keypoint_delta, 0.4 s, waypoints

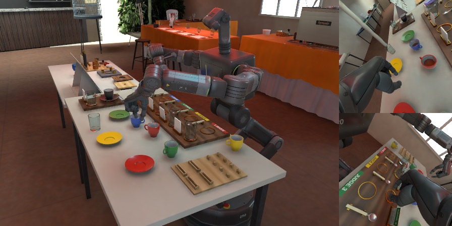R -7 478 1399, 1 100 -5, 45 -5 -89, 11, tips 15 29 125, 15 66 126, 6 44 75, -10 41 66, -22 39 60. L -123 468 1018, 0 100 0, 75 0 -66, 8, tips 15 -30 125, 15 -63 126, 6 -44 74, -10 -40 66, -22 -39 60. Base. Camera 622, 1 40 91, 100 -1 0

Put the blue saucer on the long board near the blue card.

R500500500461504576539496424t499436482i505560484m495587533r497589540l490577533 L500500500t500500500i500500500m500500499r500500500l500500500 B500500500
